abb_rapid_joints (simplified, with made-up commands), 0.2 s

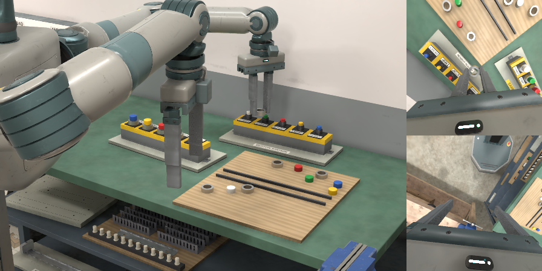R joints 113 39 -87 115 -66 98 -102, 495 -165 311, 0 0 -100, 0 100 0, 128. L joints 85 82 -80 99 90 -95 147, 496 597 143, 1 -1 -100, -76 -65 0, 32. Torso joints 709. Base. Camera 807 -1221 820, -24 89 -38, 97 25 0
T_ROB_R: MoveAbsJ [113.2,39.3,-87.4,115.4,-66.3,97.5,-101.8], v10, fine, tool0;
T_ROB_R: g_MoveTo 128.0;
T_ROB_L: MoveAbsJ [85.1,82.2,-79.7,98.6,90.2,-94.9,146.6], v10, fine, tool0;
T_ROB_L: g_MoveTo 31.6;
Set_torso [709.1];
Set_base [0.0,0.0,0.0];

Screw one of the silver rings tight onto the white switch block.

T_ROB_R: MoveAbsJ [113.2,39.3,-87.4,115.4,-66.3,97.5,-101.9], v10, fine, tool0;
T_ROB_L: MoveAbsJ [84.5,85.3,-79.1,95.4,89.8,-95.2,152.8], v200, fine, tool0;
T_ROB_L: g_MoveTo 0.4;
Set_base [0.0,-0.1,0.0];
